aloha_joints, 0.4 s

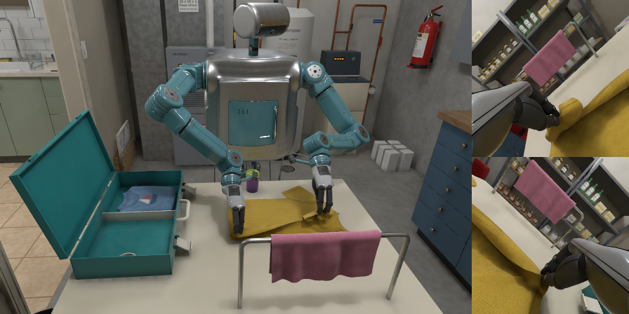R joints 96 18 -132 99 -164 63 -56, 566 -94 846, 31 1 -95, 95 0 31, 0, tips 14 38 125, 22 49 125, 6 49 126. L joints 38 35 -49 114 2 -73 57, 547 167 896, 31 0 -95, -95 0 -31, 0, tips 15 -41 125, 22 -52 126, 4 -50 125. Torso joints 309. Base. Camera 1327 -170 1477, -89 8 -45, 8 100 1
[0.661, 0.609, -0.847, 1.993, 0.035, -1.266, 0.991, 0.00, 0.015, -0.041, 0.125, 0.022, -0.052, 0.126, 0.004, -0.050, 0.125, 1.682, 0.320, -2.296, 1.727, -2.867, 1.108, -0.983, 0.00, 0.014, 0.038, 0.125, 0.022, 0.049, 0.125, 0.006, 0.049, 0.126, 0.309, 0.000, 0.000, 0.000]

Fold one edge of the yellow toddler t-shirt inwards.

[0.526, 0.655, -0.876, 2.109, -0.154, -1.245, 1.084, 0.00, 0.019, -0.076, 0.107, 0.018, -0.028, 0.114, 0.005, -0.040, 0.119, 1.814, 0.141, -2.554, 1.758, -2.853, 1.136, -0.678, 0.00, 0.019, 0.074, 0.108, 0.018, 0.026, 0.114, 0.005, 0.038, 0.120, 0.308, 0.000, 0.000, 0.000]
